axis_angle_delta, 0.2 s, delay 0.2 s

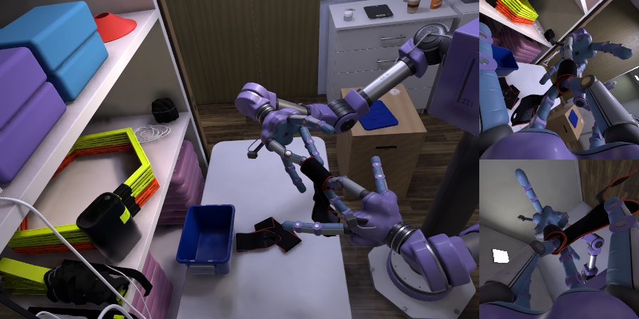R 683 -125 547, 0 97 -22, -99 -4 -16, 1, tips 0 -10 182, 116 0 177, 0 10 184, -116 0 177. L 700 -47 525, 0 -99 -14, 7 -14 99, 11, tips 0 18 180, 142 0 161, 0 -13 180, -142 0 161. Camera 1078 303 1140, -30 -66 -69, -83 54 -15

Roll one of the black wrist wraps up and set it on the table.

right position: 0.0 0.0 0.0; gripper: 0.0; thumb: 0.0 1.3 -0.8; index: 0.0 0.0 0.0; middle: 0.0 -2.0 -1.0; ring: 0.0 0.0 0.0
left position: -0.1 2.1 -1.1; gripper: 2.5; thumb: 0.0 0.5 -0.1; index: 0.4 0.0 -0.3; middle: 0.0 -0.9 -0.1; ring: -0.5 0.0 -0.4
